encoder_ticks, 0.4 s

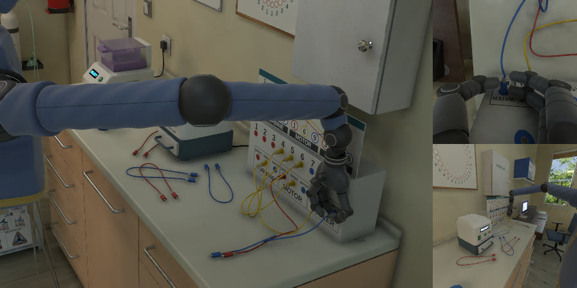R joints 110 42 -124 70 -72 20 14, 933 -497 984, 6 2 -100, -23 97 1, 15, tips 0 -21 159, 15 17 160, -15 17 160. Torso joints 686. Base. Camera 78 -1747 1909, 33 84 -44, 94 -34 5
3305,2523,632,2842,1227,2280,2206,15,0,-21,159,15,17,160,-15,17,160,686,0,0,2048

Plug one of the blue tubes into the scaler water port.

3310,2530,634,2855,1223,2275,2211,13,0,-19,159,15,17,160,-15,18,160,686,0,0,2048
